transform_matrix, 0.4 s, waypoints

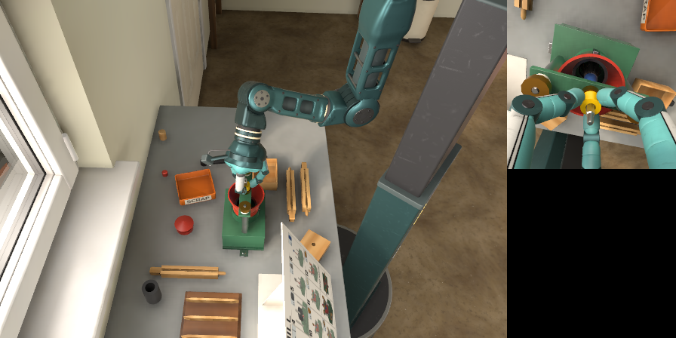R 208 262 199, 0 0 -100, 39 -92 0, 17, tips 0 -17 152, 13 8 153, -15 9 152. Base. Camera -189 758 1042, 38 -50 -78, -78 -63 3
matrix: 0.921 0.389 0.001 0.208 0.389 -0.921 -0.005 0.262 -0.001 0.005 -1.000 0.199; gripper: 0.017; thumb: 0.000 -0.017 0.152; index: 0.013 0.008 0.153; middle: -0.015 0.009 0.152
base: 0.000 0.000 0.000

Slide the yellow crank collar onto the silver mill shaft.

matrix: 0.918 0.397 0.002 0.208 0.397 -0.918 -0.001 0.262 0.001 0.002 -1.000 0.199; gripper: 0.001; thumb: 0.000 -0.010 0.149; index: 0.004 0.001 0.148; middle: -0.007 0.002 0.148
base: 0.000 0.000 -0.001
